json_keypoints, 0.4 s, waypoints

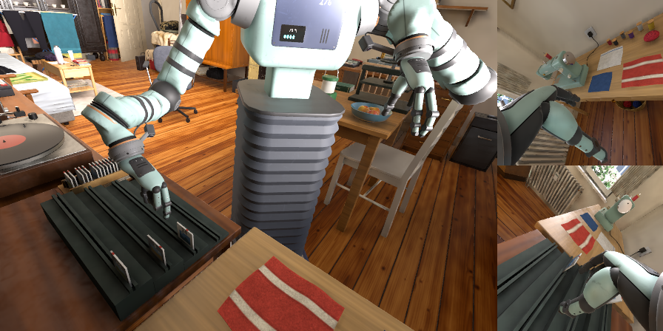R 389 -373 854, 0 0 -100, 73 68 0, 39, tips 13 4 105, 13 75 105, 5 37 62. L 389 113 1060, 0 0 -100, -100 0 0, 81, tips 13 10 103, 18 -89 104, 3 -90 105. Base. Camera 807 -256 1217, -84 15 -52, 13 99 7
{"right": {"points": [389.3, -372.5, 974.1, 367.5, -393.0, 854.2, 410.7, -352.8, 854.0], "thumb": [12.8, 3.9, 104.8], "index": [12.9, 74.7, 105.3], "middle": [5.5, 36.5, 61.9]}, "left": {"points": [389.5, 113.2, 1180.0, 339.0, 113.3, 1060.1, 439.6, 113.4, 1059.9], "thumb": [12.7, 10.3, 103.3], "index": [17.8, -89.1, 104.3], "middle": [3.5, -89.6, 105.2]}, "base": [0.0, 0.0, 0.000]}

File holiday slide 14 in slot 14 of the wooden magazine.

{"right": {"points": [432.6, -311.1, 968.9, 411.3, -331.3, 848.8, 454.5, -291.1, 848.9], "thumb": [12.8, 4.0, 104.8], "index": [12.9, 74.9, 105.3], "middle": [5.5, 36.6, 61.9]}, "left": {"points": [389.3, 113.9, 1179.6, 338.9, 113.8, 1059.7, 439.5, 113.8, 1059.6]}, "base": [0.0, -0.1, 0.000]}
